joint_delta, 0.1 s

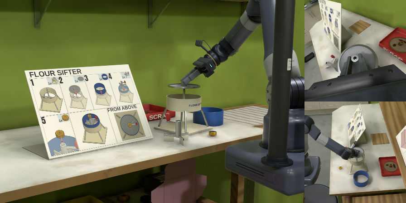R joints 11 27 96 60 66 -114, 512 94 198, 24 76 -61, 95 -30 1, 22. Torso joints 494. Base. Camera -968 1071 408, 86 -48 -16, -49 -87 1

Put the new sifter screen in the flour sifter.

R501505502503497493478 B500500500
